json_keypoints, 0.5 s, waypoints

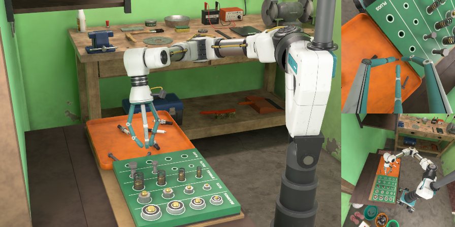R 525 -59 75, -10 28 -95, 76 64 11, 20, tips 0 -16 200, 15 8 200, -14 8 200. Base. Camera 401 1334 825, 3 -91 -41, -100 -3 -1
{"arm": {"points": [536.6, -92.6, 189.0, 509.1, -71.4, 72.3, 539.9, -45.7, 76.7], "thumb": [0.0, -16.3, 199.6], "index": [14.7, 8.0, 199.6], "middle": [-14.5, 8.4, 199.6]}, "base": [0.0, 0.0, 0.000]}

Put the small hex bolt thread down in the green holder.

{"arm": {"points": [518.3, -84.6, 170.4, 511.9, -103.6, 50.3, 525.2, -65.2, 50.4], "thumb": [0.0, -16.5, 199.7], "index": [14.9, 8.2, 199.7], "middle": [-14.4, 8.3, 199.6]}, "base": [0.1, -0.1, 0.000]}
